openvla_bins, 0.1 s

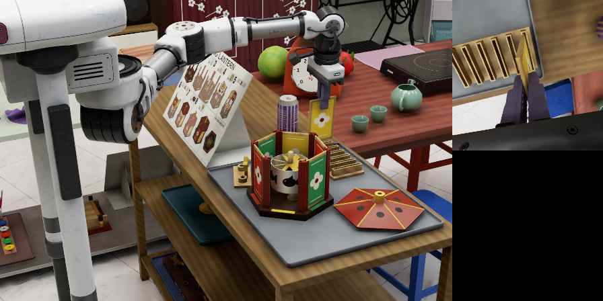R 252 -123 1928, -1 87 50, -38 -46 80, 4. Base. Camera 894, -2 -90 -44

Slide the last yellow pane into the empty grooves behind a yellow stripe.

126 116 116 128 130 129 1 128 128 128
